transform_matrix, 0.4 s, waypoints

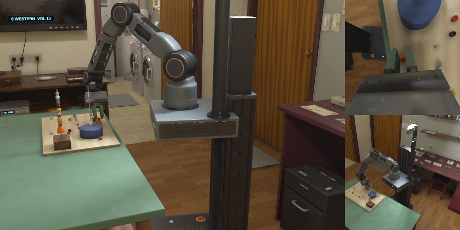R 403 -104 60, -14 65 -75, 98 21 0, 17. Base. Camera 289 1415 516, -13 -95 -29, -99 14 0
matrix: -0.157 0.978 -0.135 0.403 0.730 0.207 0.651 -0.104 0.665 0.003 -0.747 0.060; gripper: 0.017
base: 0.000 0.000 0.000

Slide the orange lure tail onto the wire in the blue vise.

matrix: -0.157 0.978 -0.135 0.403 0.730 0.207 0.651 -0.104 0.665 0.004 -0.747 0.063; gripper: 0.011
